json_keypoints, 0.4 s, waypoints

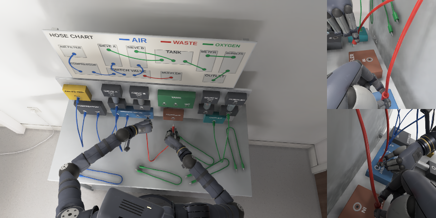R 535 -184 132, 95 -17 -28, 18 98 0, 1, tips 12 34 123, 17 55 126, 7 45 63, -10 43 56, -22 42 51. L 604 -37 98, 74 -11 -66, 15 99 0, 2, tips 16 -34 124, 16 -56 126, 6 -45 63, -10 -43 56, -22 -42 51. Base. Camera 69 -112 1442, 42 -2 -91, -5 -100 -1
{"right": {"points": [421.3, -163.2, 165.1, 532.9, -194.1, 131.9, 536.7, -173.1, 131.8], "thumb": [11.7, 33.8, 123.0], "index": [16.7, 55.2, 125.7], "middle": [6.7, 45.1, 63.1], "ring": [-9.9, 43.2, 55.6], "little": [-22.0, 42.2, 50.5]}, "left": {"points": [515.4, -23.7, 177.1, 606.0, -25.9, 97.7, 602.8, -47.2, 97.6], "thumb": [15.6, -33.8, 123.9], "index": [16.2, -55.8, 125.6], "middle": [6.3, -44.8, 62.7], "ring": [-10.3, -42.8, 55.8], "little": [-21.9, -41.8, 50.8]}, "base": [0.0, 0.0, 0.000]}

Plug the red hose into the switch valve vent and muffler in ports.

{"right": {"points": [421.3, -164.1, 166.0, 533.1, -193.3, 131.9, 536.5, -173.6, 132.1], "thumb": [22.3, 61.7, 111.1], "index": [22.7, 26.2, 109.7], "middle": [6.7, 45.0, 63.0], "ring": [-10.1, 43.4, 55.5], "little": [-21.1, 40.8, 51.5]}, "left": {"points": [522.1, -24.4, 177.2, 612.6, -27.5, 97.8, 609.6, -47.2, 97.7], "thumb": [20.1, -62.7, 111.0], "index": [22.0, -25.1, 109.6], "middle": [6.2, -44.8, 62.6], "ring": [-10.5, -43.1, 55.6], "little": [-21.5, -41.7, 50.7]}, "base": [-0.2, 0.0, 0.001]}
